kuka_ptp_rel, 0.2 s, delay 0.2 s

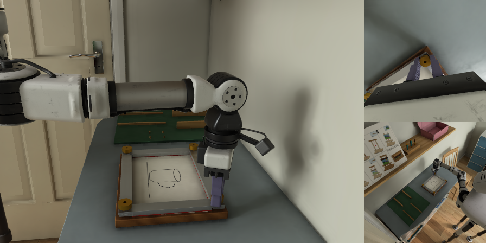R joints 66 85 -88 72 -95 90 29, 778 -315 47, 0 0 -100, -39 -92 0, 25. Torso joints 620. Base. Camera 611 -831 402, 16 93 -34, 99 -16 2

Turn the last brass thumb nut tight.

PTP_REL {A1 0.02, A2 0.01, A3 -0.02, A4 0.06, A5 -0.05, A6 -0.02, A7 0.13}
GRIP(40.4)
